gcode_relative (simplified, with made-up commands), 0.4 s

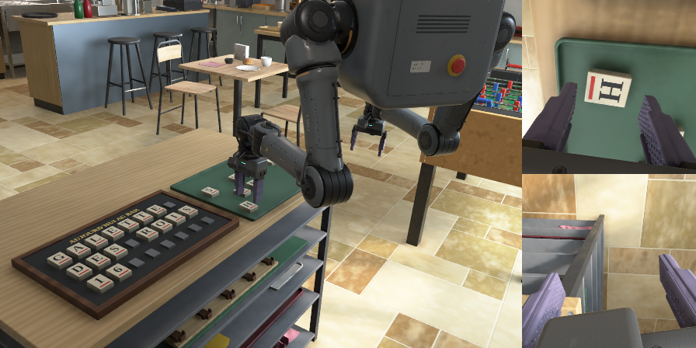R 509 -265 58, 7 0 -100, -67 -74 -5, 94. L 270 288 55, 0 0 -100, 88 47 0, 60. Base. Camera -928 718 688, 85 -33 -41, -34 -94 5

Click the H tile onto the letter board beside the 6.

T2 G91 G1 X-0.6 Y-0.3 Z-12.0
